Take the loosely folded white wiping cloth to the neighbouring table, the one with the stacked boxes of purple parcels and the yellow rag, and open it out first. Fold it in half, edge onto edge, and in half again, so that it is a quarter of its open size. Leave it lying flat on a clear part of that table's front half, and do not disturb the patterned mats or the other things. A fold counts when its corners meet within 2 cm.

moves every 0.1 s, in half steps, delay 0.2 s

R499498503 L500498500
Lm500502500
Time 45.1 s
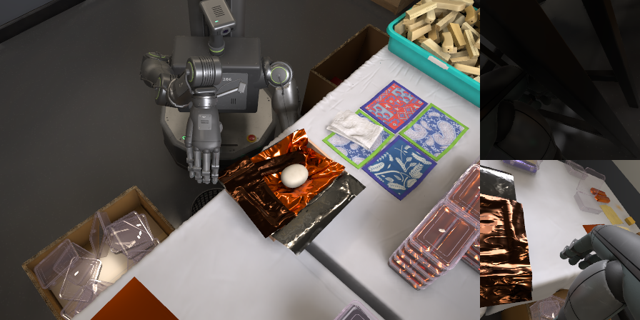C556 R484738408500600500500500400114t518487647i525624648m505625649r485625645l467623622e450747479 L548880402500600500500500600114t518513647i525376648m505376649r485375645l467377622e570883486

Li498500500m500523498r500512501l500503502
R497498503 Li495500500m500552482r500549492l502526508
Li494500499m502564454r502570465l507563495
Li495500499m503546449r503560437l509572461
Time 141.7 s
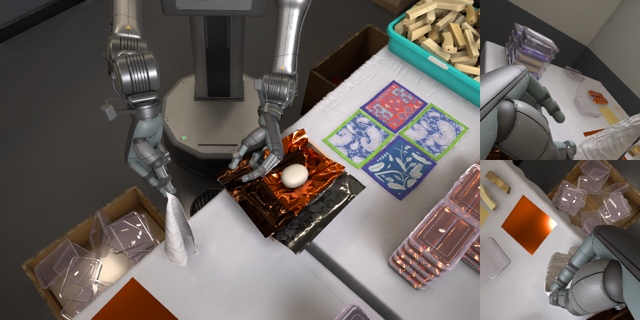C556 R462692357556550434442580512000t515547649i520560649m507554574r488551567l474550560e428691457 L503721386428538442437500578016t518468648i518421649m507448589r488452579l475454571e539763496

R529510528515508482500 L494512489503500497500
hold
hold
hold
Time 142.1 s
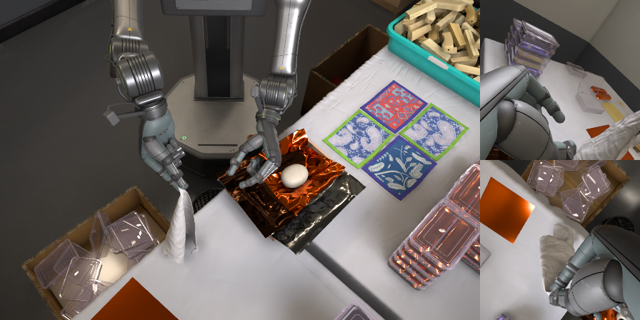C556 R468695363558549435455586525000t515547649i520560649m507554574r488551567l474550560e429693457 L501724383428541444438499578016t518468648i518421649m507448589r488452579l475454571e538763495

R499498504
hold
hold
L499498503
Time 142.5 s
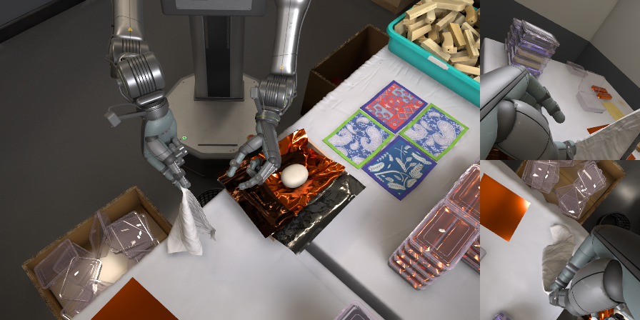C556 R469696363558549435457586527000t515547649i520560649m507554574r488551567l474550560e429693457 L501724383429541444438499578016t518468648i518421649m507448589r488452579l475454571e538762495

hold
hold
hold
hold
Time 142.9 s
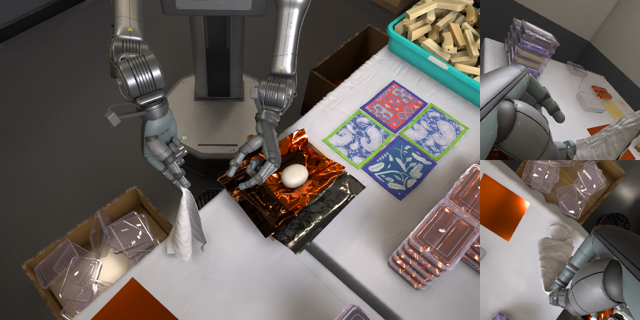C556 R469696363558549435457586527000t515547649i520560649m507554574r488551567l474550560e429693457 L501724383429541444438499578016t518468648i518421649m507448589r488452579l475454571e538762495

hold
hold
hold
hold
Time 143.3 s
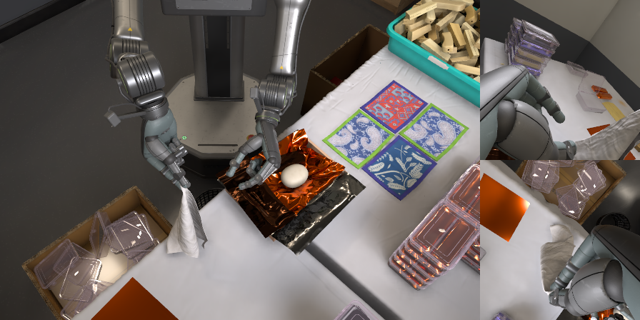C556 R469696363558549435457586527000t515547649i520560649m507554574r488551567l474550560e429693457 L501724383429541444438499578016t518468648i518421649m507448589r488452579l475454571e538762495

hold
hold
hold
hold
